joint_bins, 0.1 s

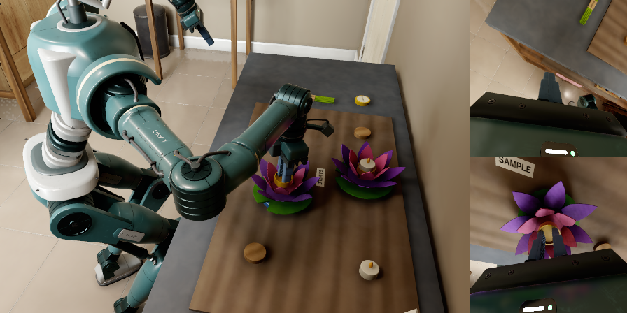R joints 80 88 -78 116 -89 93 40, 352 -411 823, -2 0 -100, -19 -98 0, 15. L joints 132 59 -125 127 -92 56 42, 449 197 904, 46 -21 -86, -42 -91 0, 0. Torso joints 244. Base. Camera -79 -968 1472, 36 67 -65, 88 -48 -1

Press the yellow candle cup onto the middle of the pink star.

127 128 127 128 127 127 128 43 128 128 128 128 128 128 128 0 128 128 128 128
